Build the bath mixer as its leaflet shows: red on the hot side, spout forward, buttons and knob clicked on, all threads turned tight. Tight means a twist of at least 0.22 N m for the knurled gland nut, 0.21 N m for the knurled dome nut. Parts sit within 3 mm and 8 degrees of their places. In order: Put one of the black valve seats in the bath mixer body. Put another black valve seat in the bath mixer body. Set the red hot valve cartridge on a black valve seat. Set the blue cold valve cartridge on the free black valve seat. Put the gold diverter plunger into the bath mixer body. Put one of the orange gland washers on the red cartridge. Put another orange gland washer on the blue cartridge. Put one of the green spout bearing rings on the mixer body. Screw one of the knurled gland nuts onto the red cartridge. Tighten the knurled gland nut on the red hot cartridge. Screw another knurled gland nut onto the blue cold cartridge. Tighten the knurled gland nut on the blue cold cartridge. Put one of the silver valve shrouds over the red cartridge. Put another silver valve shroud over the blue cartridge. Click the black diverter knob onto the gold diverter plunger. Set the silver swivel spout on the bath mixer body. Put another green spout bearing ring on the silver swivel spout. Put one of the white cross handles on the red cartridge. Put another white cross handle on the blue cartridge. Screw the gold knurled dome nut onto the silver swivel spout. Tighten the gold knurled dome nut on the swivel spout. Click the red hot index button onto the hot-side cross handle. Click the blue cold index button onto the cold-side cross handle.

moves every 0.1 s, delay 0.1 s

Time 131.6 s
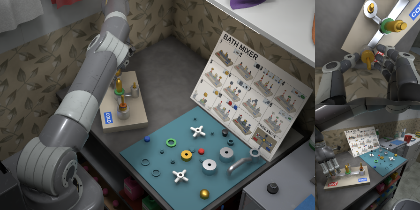C545 R459810617495600495427493432042t500466675i530531678m500531678r470531678e464717524

R500500500500501500500t500511500i500488500m500500499r500489500
Rt500503499i500500499m500496499r500501500e503503499
Rt500514494i500497497m500488496r500497498
R499500499500502500500t500524489i500492496m500481494r500492496
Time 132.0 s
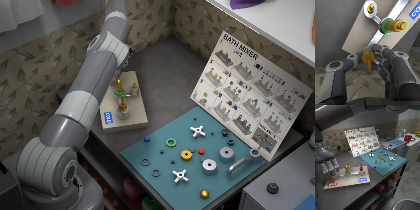C545 R459810617495600495426493433035t500472676i530521677m500530679r470522678e464718524

R499500499500513500500t500528487i500490496m500479493r500489495
R499499499500526500500t500528488i500490497m500477493r500490497
R499499498500537500500m500475493e501486497
R498499497501544500500m500473492e494474498
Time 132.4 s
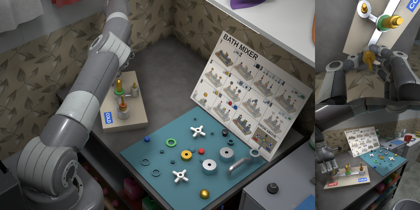C545 R460811617495600496414494449032t500476674i530511673m500531679r470512673e465717524

R497499497501548500500i500498500m500472492r500498500e484470500
R497499498500551500500t500526489e476473501
R497499499500550499500e476478501
R497498500500548499500
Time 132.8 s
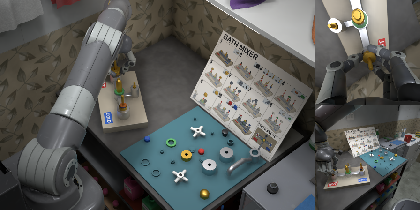C545 R460811616493600501402493518032t500476674i530508673m500531679r470509673e459706523

R498498500500547500500
R498499501500548500500
R498499501500549499500
R498498502500548499500e479493502
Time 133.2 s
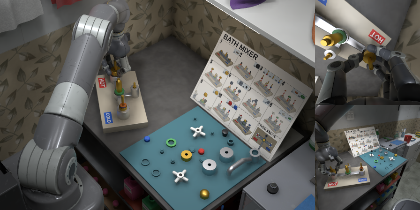C545 R459811615495600505439493579032t500477674i530507673m500532679r470508673e454700523

R498498502500548499500
R499498503500549499500
R499499503500550500500
R500499503500551500500
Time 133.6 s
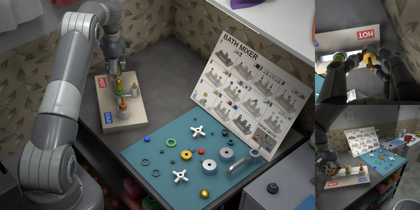C545 R458811615500600506508494599032t500477675i530507673m500532679r470508673e445697523

R500498503500552500500
R501498503499553500500
R501498503499553500500t500525489m500471491
R502498503500551500500t500526489i500499500m500469490r500499500
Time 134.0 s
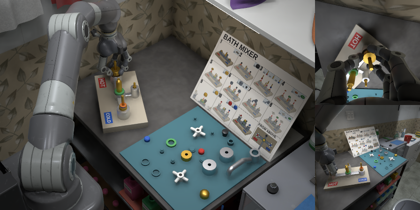C545 R457811616505600504583494556032t500477675i530507673m500532679r470508673e436701526

R502498502500541500500
R502498501500530500500
R502498500500526500500
R502499500500525500500
